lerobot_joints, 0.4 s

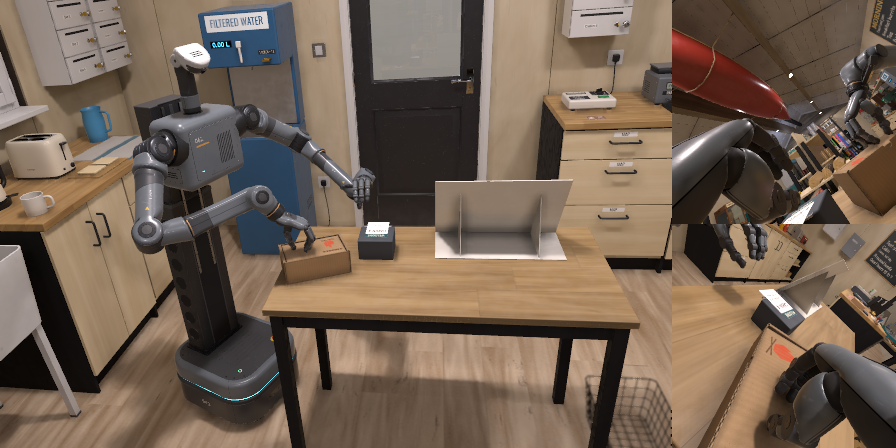R joints 26 45 -48 123 31 -66 31, 505 -59 897, 1 0 -100, 81 59 1, 25, tips 17 26 123, 25 67 124, 6 67 124, -14 67 121. L joints 10 59 -37 79 1 58 51, 554 247 934, 43 -76 -50, -25 43 -87, 22, tips 17 -27 123, 25 -66 124, 6 -66 125, -14 -67 121. Torso joints 676. Base. Camera 1502 -1242 1725, -52 73 -44, 83 54 -8
{"right_j1.pos": 25.9, "right_j2.pos": 45.4, "right_j3.pos": -47.8, "right_j4.pos": 123.0, "right_j5.pos": 31.4, "right_j6.pos": -66.5, "right_j7.pos": 30.9, "right_grip.pos": 26, "right_thumb_x.pos": 17.0, "right_thumb_y.pos": 26.0, "right_thumb_z.pos": 123.5, "right_index_x.pos": 25.4, "right_index_y.pos": 67.4, "right_index_z.pos": 124.3, "right_middle_x.pos": 5.6, "right_middle_y.pos": 66.9, "right_middle_z.pos": 124.3, "right_ring_x.pos": -14.4, "right_ring_y.pos": 67.0, "right_ring_z.pos": 121.3, "left_j1.pos": 10.2, "left_j2.pos": 58.8, "left_j3.pos": -37.0, "left_j4.pos": 79.1, "left_j5.pos": 0.6, "left_j6.pos": 58.1, "left_j7.pos": 51.5, "left_grip.pos": 23, "left_thumb_x.pos": 16.8, "left_thumb_y.pos": -27.2, "left_thumb_z.pos": 123.5, "left_index_x.pos": 25.3, "left_index_y.pos": -66.1, "left_index_z.pos": 124.4, "left_middle_x.pos": 5.6, "left_middle_y.pos": -65.8, "left_middle_z.pos": 124.6, "left_ring_x.pos": -14.3, "left_ring_y.pos": -66.5, "left_ring_z.pos": 121.0, "t1.pos": 675.7, "forward.pos": 0.0, "left.pos": 0.0, "turn_left.pos": 0.0}

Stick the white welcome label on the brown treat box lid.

{"right_j1.pos": 25.2, "right_j2.pos": 45.2, "right_j3.pos": -48.3, "right_j4.pos": 121.9, "right_j5.pos": 30.6, "right_j6.pos": -65.1, "right_j7.pos": 30.7, "right_grip.pos": 24, "right_thumb_x.pos": 17.0, "right_thumb_y.pos": 27.9, "right_thumb_z.pos": 123.5, "right_index_x.pos": 25.4, "right_index_y.pos": 67.5, "right_index_z.pos": 124.3, "right_middle_x.pos": 5.6, "right_middle_y.pos": 67.2, "right_middle_z.pos": 124.6, "right_ring_x.pos": -13.9, "right_ring_y.pos": 67.0, "right_ring_z.pos": 121.3, "left_j1.pos": 29.4, "left_j2.pos": 48.8, "left_j3.pos": -50.4, "left_j4.pos": 42.3, "left_j5.pos": 2.3, "left_j6.pos": 82.0, "left_j7.pos": 53.7, "left_grip.pos": 23, "left_thumb_x.pos": 16.9, "left_thumb_y.pos": -27.6, "left_thumb_z.pos": 123.6, "left_index_x.pos": 25.2, "left_index_y.pos": -66.8, "left_index_z.pos": 124.5, "left_middle_x.pos": 5.6, "left_middle_y.pos": -65.3, "left_middle_z.pos": 124.2, "left_ring_x.pos": -14.7, "left_ring_y.pos": -66.4, "left_ring_z.pos": 121.0, "t1.pos": 675.4, "forward.pos": 0.0, "left.pos": 0.0, "turn_left.pos": 0.0}
